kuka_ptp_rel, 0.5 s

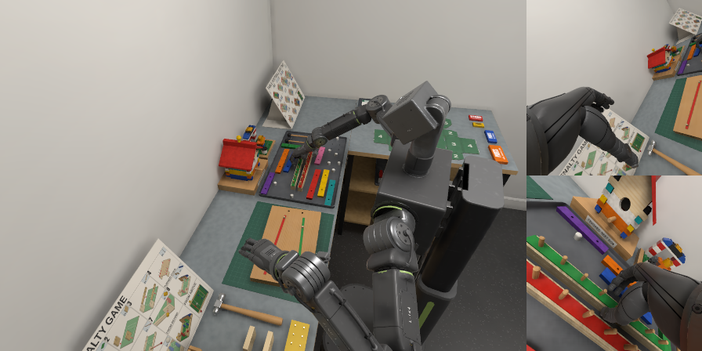R joints 88 64 -122 84 77 -21 21, 559 -388 821, 0 0 -100, 98 20 0, 28, tips 13 19 104, 20 60 105, 5 60 105, -8 34 55, -18 33 50. L joints 128 116 -84 127 110 -75 -6, 331 401 1181, 32 -13 -94, -86 37 -34, 81, tips 13 10 103, 18 -89 104, 3 -90 105, -11 -90 102, -24 -88 86. Torso joints 719. Base. Camera 90 776 1845, 38 -65 -66, -89 -45 -7

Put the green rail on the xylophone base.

R: PTP_REL {A1 -1.88, A2 -1.61, A3 1.49, A4 -2.38, A5 1.53, A6 0.28, A7 -1.51}
R: GRIP(28.7)
L: PTP_REL {A1 -0.02, A2 0.06, A3 -0.05, A4 0.08, A5 -0.03, A6 0.06, A7 -0.01}
